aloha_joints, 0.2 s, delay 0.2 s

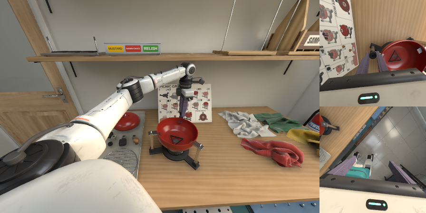R joints 154 35 -112 99 -38 101 -121, 336 -162 1257, 0 0 -100, 0 -100 0, 128. L joints 93 43 -80 54 85 -100 -20, 585 401 1019, 1 0 -100, -51 -86 0, 27. Torso joints 385. Base. Head 50 30. Camera 128 69 1380, 56 66 -50, 77 -64 0
[1.618, 0.748, -1.401, 0.943, 1.482, -1.749, -0.342, 0.21, 2.682, 0.611, -1.958, 1.727, -0.664, 1.764, -2.118, 1.00, 0.385, 0.000, 0.000, 0.000, 0.873, 0.522]

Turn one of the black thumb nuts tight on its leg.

[1.621, 0.741, -1.406, 0.933, 1.482, -1.754, -1.224, 0.15, 2.682, 0.612, -1.959, 1.731, -0.665, 1.760, -2.117, 1.00, 0.387, 0.000, 0.000, 0.000, 0.872, 0.522]
